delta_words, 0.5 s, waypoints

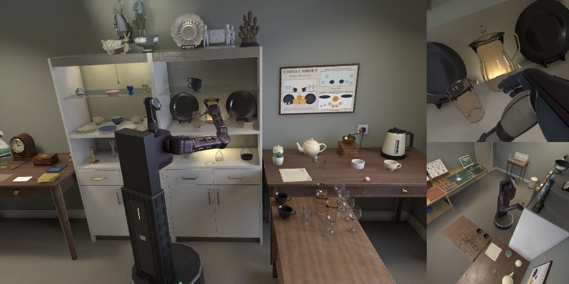R -97 578 2168, -69 52 51, 59 0 81, 81, tips 12 -10 103, 18 88 104, 4 89 105, -11 89 103, -23 85 88. Base. Camera 1790, -2 35 94, 100 6 0

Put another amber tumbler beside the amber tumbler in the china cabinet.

R right 18 down 1 near 89 ccw 1t501500500i500500500r500500500l499503498 B500500500
